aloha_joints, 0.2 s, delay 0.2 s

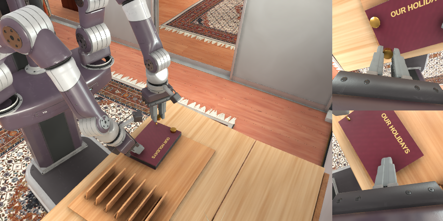R joints -19 34 21 102 81 31 44, 437 57 48, 9 56 -82, 99 -16 0, 0. L joints 0 10 35 104 0 32 164, 395 189 83, 0 0 -100, -27 -96 0, 21. Torso joints 494. Base. Camera 922 -336 741, -52 56 -65, 73 69 1
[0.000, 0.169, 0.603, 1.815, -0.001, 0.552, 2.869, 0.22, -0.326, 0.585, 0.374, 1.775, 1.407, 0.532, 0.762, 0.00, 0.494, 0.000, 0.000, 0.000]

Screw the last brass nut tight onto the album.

[0.016, 0.128, 0.618, 1.867, -0.004, 0.536, 2.914, 0.00, -0.328, 0.593, 0.377, 1.769, 1.412, 0.530, 0.760, 0.00, 0.494, 0.000, 0.000, 0.000]
